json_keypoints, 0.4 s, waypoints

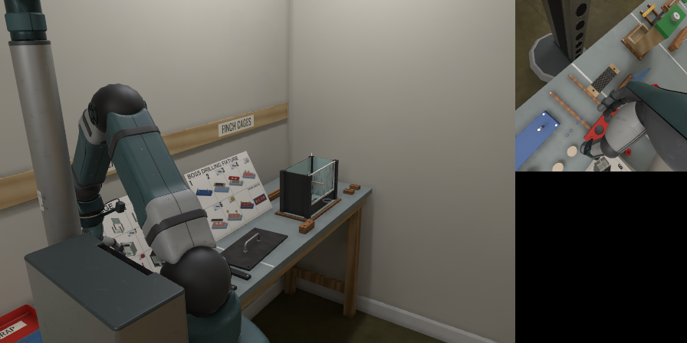R 174 484 215, 59 3 -81, -80 -15 -59, 58, tips 15 10 124, 21 83 125, 4 83 125. Base. Camera -311 -468 798, 71 63 -31, 66 -75 -2
{"arm": {"points": [103.6, 480.5, 311.7, 205.4, 490.4, 237.6, 142.9, 478.6, 191.7], "thumb": [15.2, 9.9, 124.4], "index": [21.1, 83.4, 125.0], "middle": [4.3, 83.3, 125.1]}, "base": [0.0, 0.0, 0.000]}

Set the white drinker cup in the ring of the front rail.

{"arm": {"points": [146.1, 506.8, 288.2, 243.6, 473.4, 215.2, 186.6, 500.4, 168.8], "thumb": [15.3, 10.6, 123.8], "index": [21.0, 83.1, 124.8], "middle": [4.3, 83.4, 125.1]}}
